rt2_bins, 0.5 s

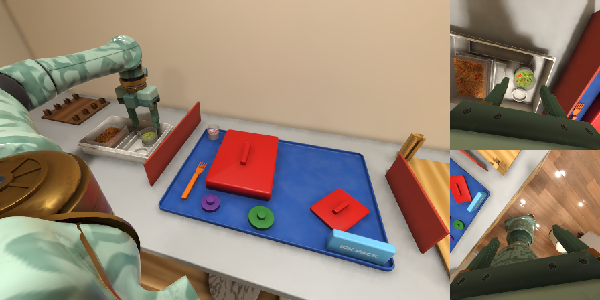R 383 -151 293, 0 0 -100, 0 -100 0, 110. L 311 680 80, 1 -1 -100, 61 -79 1, 64. Base. Head 52 40. Camera 144 67 460, 48 60 -64, 78 -62 0

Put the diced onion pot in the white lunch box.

0 128 128 128 128 128 128 0 159 110 159 128 130 166 106 128 128 128 128 128
